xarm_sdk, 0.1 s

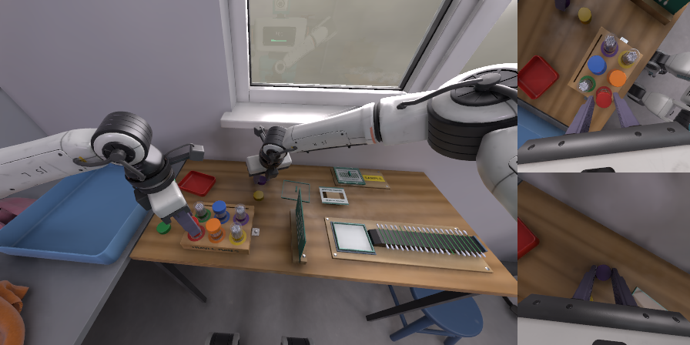R 603 14 18, 40 15 -91, 35 -94 0, 36. L 369 188 92, 5 -7 -100, -78 -62 0, 46. Base. Camera 152 4 489, 72 3 -70, 5 -100 0
right.set_servo_cartesian([602.6, 14.1, 17.8, 180.0, -25.1, 20.3])
right.set_gripper_position(239)
left.set_servo_cartesian([369.0, 187.9, 92.5, 179.9, -5.2, -51.5])
left.set_gripper_position(304)
base.move(0.0, 0.0, 0.0)

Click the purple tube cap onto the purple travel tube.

right.set_servo_cartesian([602.6, 14.1, 17.1, 180.0, -25.0, 20.3])
right.set_gripper_position(173)
left.set_servo_cartesian([369.3, 187.6, 92.6, 179.9, -5.2, -51.5])
left.set_gripper_position(337)
